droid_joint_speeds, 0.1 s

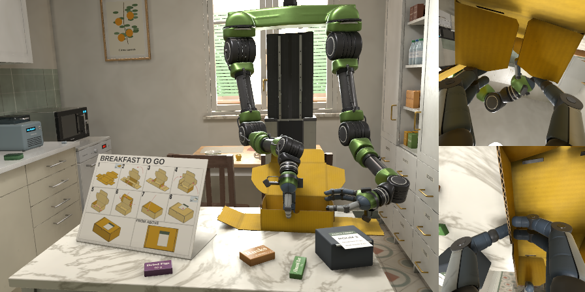R joints -26 15 80 -26 -54 -143, 612 -17 910, 13 -1 -99, -99 5 -13, 0, tips 0 -8 128, 12 8 130, -12 8 129. L joints 17 12 59 88 -69 164, 544 122 945, -6 -99 -9, 99 -5 -11, 77, tips 0 48 146, 12 -47 147, -12 -47 146. Torso joints 740. Base. Camera 1841 -29 1381, -97 -17 -18, -16 99 -4

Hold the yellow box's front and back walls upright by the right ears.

[0.00, 0.01, -0.01, 0.00, 0.00, 0.00, 0.97, 0.000, -0.015, 0.001, 0.000, 0.017, 0.001, 0.000, 0.017, 0.001, 0.00, -0.01, -0.01, 0.00, 0.02, -0.04, 0.39, 0.000, 0.000, 0.000, 0.000, 0.000, 0.000, 0.000, 0.000, 0.000, 0.000, 0.000, 0.000, 0.00]
